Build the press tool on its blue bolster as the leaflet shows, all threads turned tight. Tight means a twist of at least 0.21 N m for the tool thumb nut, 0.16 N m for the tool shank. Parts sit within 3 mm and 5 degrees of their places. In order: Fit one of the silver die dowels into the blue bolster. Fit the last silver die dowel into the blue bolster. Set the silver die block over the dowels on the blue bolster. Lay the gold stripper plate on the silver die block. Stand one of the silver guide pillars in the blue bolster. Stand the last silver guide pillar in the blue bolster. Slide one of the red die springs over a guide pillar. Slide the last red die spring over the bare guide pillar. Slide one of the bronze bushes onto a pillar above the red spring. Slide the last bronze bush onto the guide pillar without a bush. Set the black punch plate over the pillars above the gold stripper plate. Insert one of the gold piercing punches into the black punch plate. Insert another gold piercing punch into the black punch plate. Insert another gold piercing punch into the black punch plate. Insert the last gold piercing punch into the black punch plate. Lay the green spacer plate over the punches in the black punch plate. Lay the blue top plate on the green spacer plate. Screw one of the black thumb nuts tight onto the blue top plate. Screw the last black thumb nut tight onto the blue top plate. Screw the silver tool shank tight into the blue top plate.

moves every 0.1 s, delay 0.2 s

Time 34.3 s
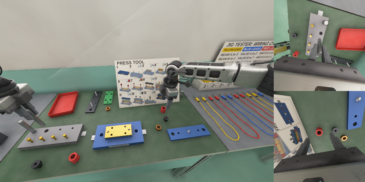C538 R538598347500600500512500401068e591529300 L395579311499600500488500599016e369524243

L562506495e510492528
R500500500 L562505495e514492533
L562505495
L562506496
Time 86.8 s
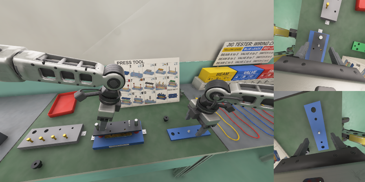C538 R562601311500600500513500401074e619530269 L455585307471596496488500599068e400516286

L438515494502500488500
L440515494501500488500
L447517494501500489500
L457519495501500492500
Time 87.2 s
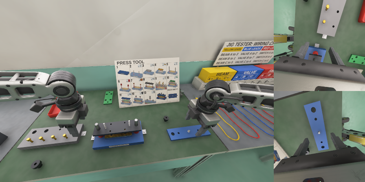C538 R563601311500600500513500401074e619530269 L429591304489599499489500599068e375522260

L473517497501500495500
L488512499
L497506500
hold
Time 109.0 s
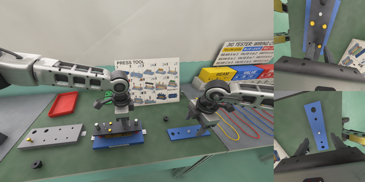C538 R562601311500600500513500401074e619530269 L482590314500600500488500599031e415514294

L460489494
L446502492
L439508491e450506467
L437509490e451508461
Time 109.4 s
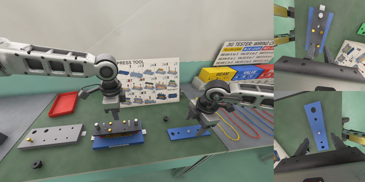C538 R562601311500600500513500401074e619530269 L469581312500600500488500599031e400512285

L437509490e455510457
L437510490e460511454
L437509491
L437509491
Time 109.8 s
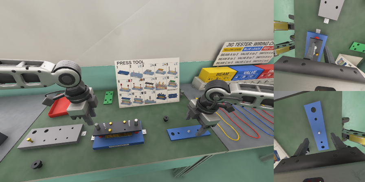C538 R563601311500600500513500401074e619530269 L442585308501600500488500599031e381516267

L437509490
L437510490
L436510490
L436510491
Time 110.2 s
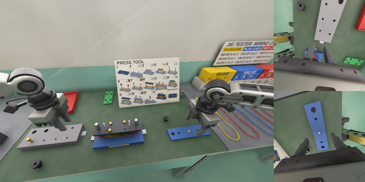C538 R563601311500600500513500401074e619530269 L416588304501600500489500599031e369523246

L437509491
L442512491
L451515492
L466515495
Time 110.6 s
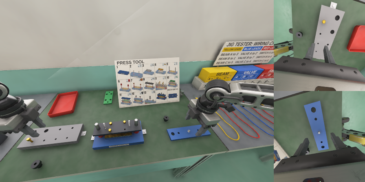C538 R563601311500600500513500401074e619530269 L386593299501600500488500599031e366529230

L482513498
L493509500
hold
hold
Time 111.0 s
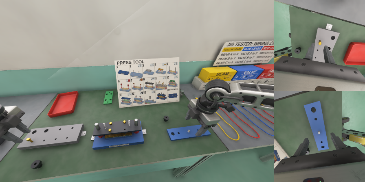C538 R563601311500600500513500401074e619530269 L376599298500600500488500599031e366530228

hold
hold
hold
L501509501
L502517501
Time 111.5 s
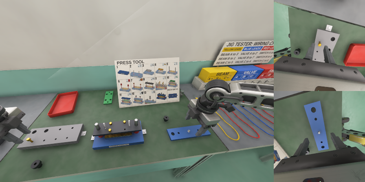C538 R562601311500600500513500401074e619530269 L376599298500600500488500599031e366530228

L501516501
L501509501
L501504501
hold
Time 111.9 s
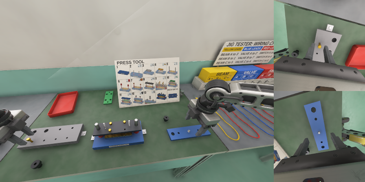C538 R562601311500600500513500401074e619530269 L377605298500600500488500599031e366530230

hold
hold
L500500500500500500470
hold
hold
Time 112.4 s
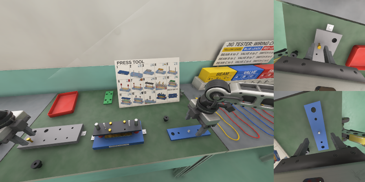C538 R562601311500600500513500401074e619530269 L377605298500600500488500599031e366530230

hold
L500494499
L500482499
L500468500
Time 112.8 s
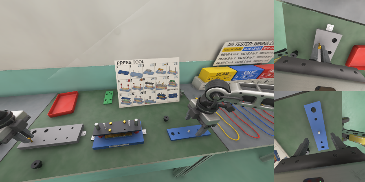C538 R563601311500600500513500401074e619530269 L377604298500600500488500599011e366530229

L502456501
L511451501
L525451502e501491505
L540460503e502488513
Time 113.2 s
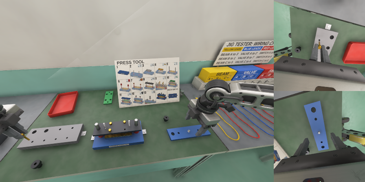C538 R563601311500600500513500401074e619530269 L378587298500600500488500599011e366529227

L553474504e502485520
L560487504e504483527
L563493504
L564496504
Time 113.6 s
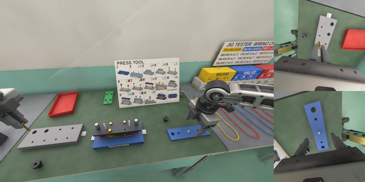C538 R563601311500600500513500401074e619530269 L396576300500600500488500599011e367523235

L564497504
L564496505
L565496505e525478548
L565496505e531477548
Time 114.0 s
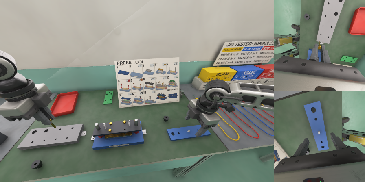C538 R562601311500600500513500401074e619530269 L422573301499600500488500599011e373516253

L565496505
L565496505
L565496504
L564500505e550489539
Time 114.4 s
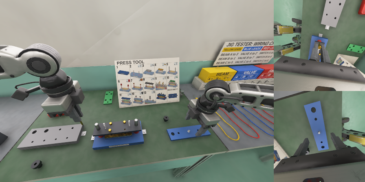C538 R563601311500600500513500401074e619530269 L450571303499600500488500599011e388507274

L563506505e553492535
L552517504
L536528503
L520530502
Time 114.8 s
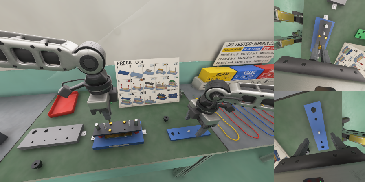C538 R562601311500600500513500401074e619530269 L476573305499600500489500599011e410505288

L509521501
L503511500
L500505500
hold
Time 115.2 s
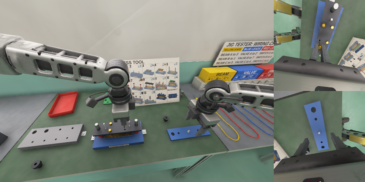C538 R562601311500600500513500401074e619530269 L484583305500600500488500599011e415509292

hold
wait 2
L500504501
L499509501
L499512501
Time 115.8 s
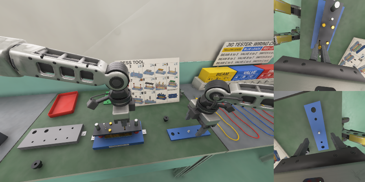C538 R562601311500600500513500401074e619530269 L483584305500600500488500599011e415510293

L500513500
L500518500e504506503
L500523500
L500519500
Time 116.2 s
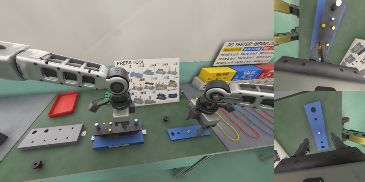C538 R563601311500600500513500401074e619530269 L483589305500600500488500599011e416513294

L500512500
hold
hold
hold
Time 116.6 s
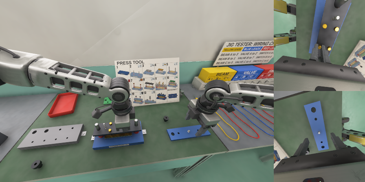C538 R563601311500600500513500401074e619530269 L483596305500600500488500599011e416516295

L500500501500500500510
L500500501500500500509
hold
hold
